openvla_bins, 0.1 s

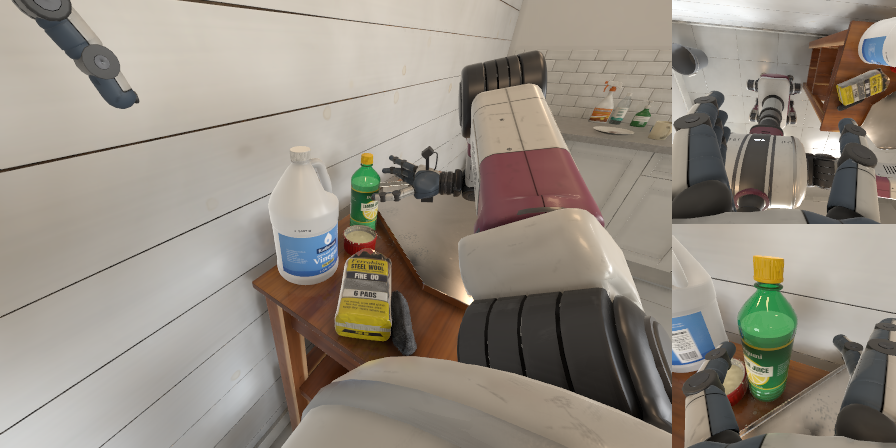R 130 -114 750, -93 -6 37, 32 -64 69, 116, tips 0 -68 145, 23 100 131, 0 66 147, -23 103 129. L -200 -65 138, 0 84 54, 61 -43 66, 126, tips 0 76 145, 23 -74 147, 0 -74 147, -23 -74 147. Camera 465, 0 -84 -54

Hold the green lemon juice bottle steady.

127 129 131 122 131 138 235 128 128 128 128 128 128 128 128 128 128 128 128 128 128 128 128 128 128 255 128 128 128 128 128 128 128 128 128 128 128 128
